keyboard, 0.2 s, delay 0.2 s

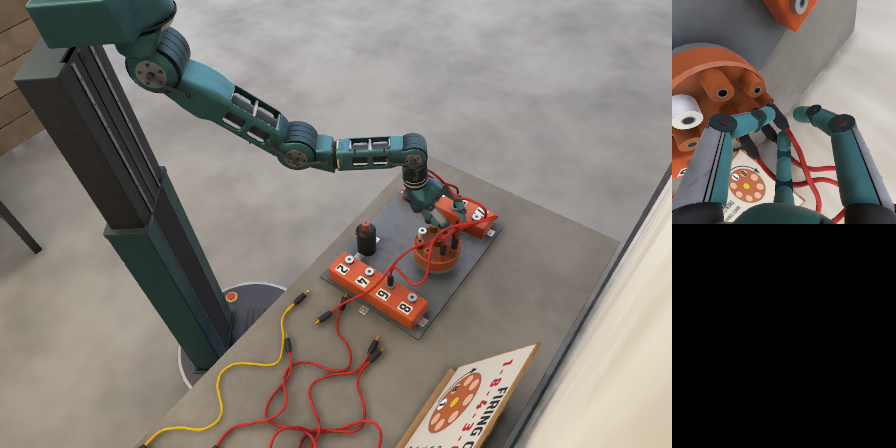R 221 1024 827, 66 68 -33, 60 -73 -31, 28, tips 0 -21 153, 19 11 153, -21 12 154. Base. Camera 1180, -6 77 64, 100 8 0

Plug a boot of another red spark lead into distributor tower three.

> x28 index -7 -4 -4 middle 7 -4 -4
